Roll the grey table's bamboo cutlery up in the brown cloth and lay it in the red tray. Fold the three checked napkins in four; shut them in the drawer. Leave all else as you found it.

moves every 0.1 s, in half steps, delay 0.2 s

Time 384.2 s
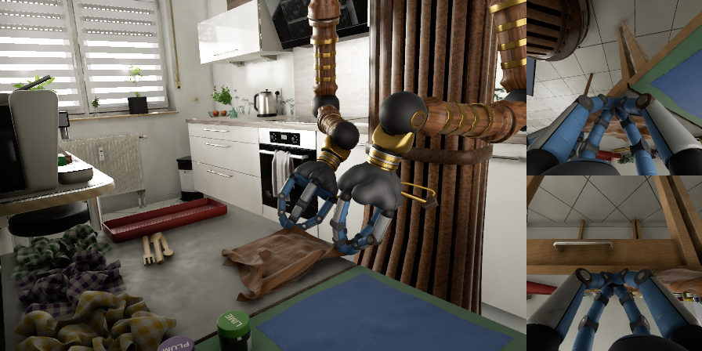C513 R512581463443571458502451413004t500488677i510498676m498511676r487502677e558515597 L539579424467594511541525412002t500511677i511498677m500489677r488503678e655516466

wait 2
R500496502 L497496503500498500500
R496490501500500498500 L495490503500496500500
R492482500 L495486503500492500500
R490476498500500498500 L493480503500490502500
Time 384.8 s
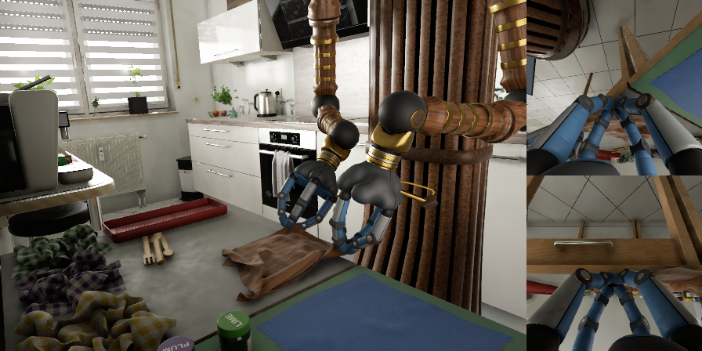C513 R512580463443571458502451413004t500488677i510498676m498511676r487502677e558515597 L538578424467594511542525413002t500511677i511498677m500489677r488503678e655516466

R488470498500500498500 L491476502500488502500
R486468499500500498500 L489472502500486500500
R486466497500500498500 L487470501500484500500
R486466497502500498500 L485472501500484502500
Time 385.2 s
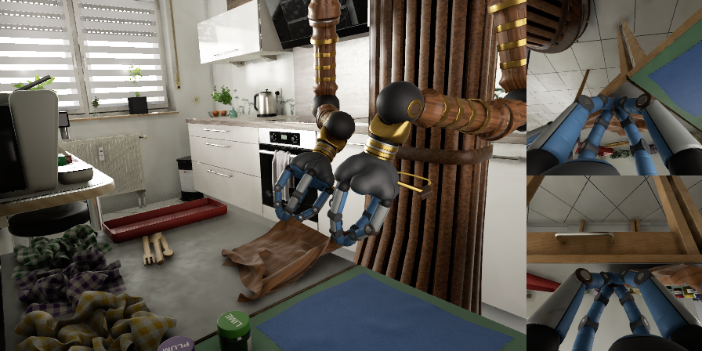C513 R509574462445572459501451413004t500488677i510498676m498511676r487502677e558515597 L536573424465593508549525416002t500511677i511499677m500489677r489503678e655517467

R484466497502500498500 L485470501500486502500
R484468497500500498500 L488470499500486502500
R484468497500500498500 L486470499500486502500
R484466497 L486470499500488502500
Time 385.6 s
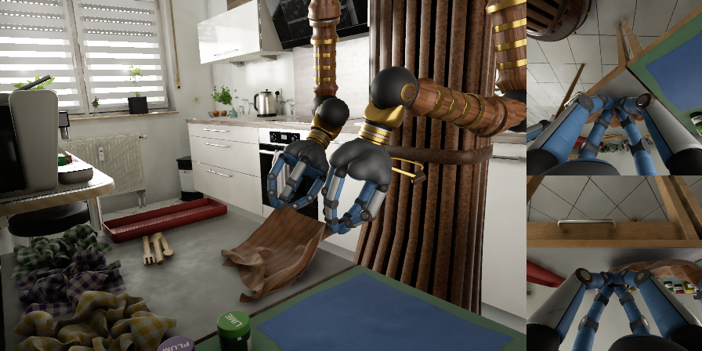C513 R506566461446574460500452412004t500488677i510498676m498511676r487502677e558515595 L533566423463593504558526423003t500511677i511498677m500489677r489503678e653517467

R484466497500500498500 L486468499499490504500
R484468497 L486468499499492504500
R484468497 L486468499499492504500
R482466496 L484466497499490504500
